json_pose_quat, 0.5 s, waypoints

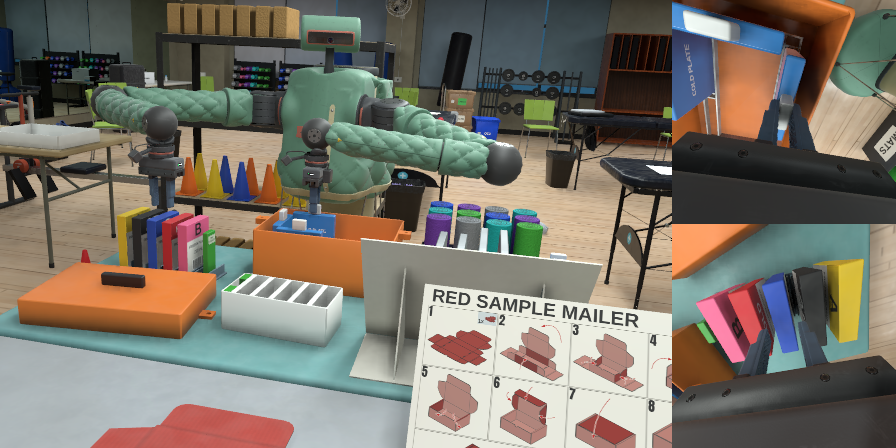R 795 -179 193, 0 0 -100, 2 -100 0, 36. L 566 165 171, 0 0 -100, -99 -13 0, 14. Camera 2077 763 586, -91 -32 -27, -34 94 5
{"right": {"position": [0.795, -0.179, 0.193], "rotation": [0.002, -1.000, -0.012, -0.001], "gripper": 0.036}, "left": {"position": [0.566, 0.165, 0.171], "rotation": [0.001, -0.751, 0.661, -0.002], "gripper": 0.014}}

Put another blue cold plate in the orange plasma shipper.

{"left": {"position": [0.567, 0.165, 0.166], "rotation": [-0.001, -0.751, 0.661, -0.005], "gripper": 0.029}}
